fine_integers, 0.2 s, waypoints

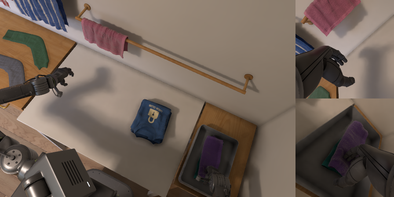R 384 -472 861, -27 0 -96, 96 -1 -27, 60, tips 13 4 105, 18 78 105, 3 77 105, -11 75 102, -23 76 91. L 497 370 963, 26 0 -96, -96 0 -26, 43, tips 13 -12 105, 18 -67 105, 3 -68 105, -11 -68 102, -23 -69 92. Base. Camera 118 -185 1999, 41 12 -90, 44 -90 8
38397,-47220,86077,-20815,-20655,2820,6044,1256,445,10474,1768,7769,10480,325,7730,10524,-1073,7463,10198,-2295,7610,9095,49679,36983,96268,-20752,20803,-2727,4311,1265,-1160,10454,1770,-6694,10524,292,-6768,10540,-1096,-6795,10185,-2346,-6940,9214,0,0,0

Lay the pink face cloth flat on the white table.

38149,-47203,88598,-20895,-20739,2635,5745,1263,449,10476,1768,7497,10514,325,7468,10524,-1067,7457,10194,-2287,7431,9161,49654,36971,96292,-20758,20804,-2746,4348,1276,-1215,10454,1763,-6633,10527,298,-6694,10540,-1093,-6814,10187,-2335,-6864,9211,-14,1,-1
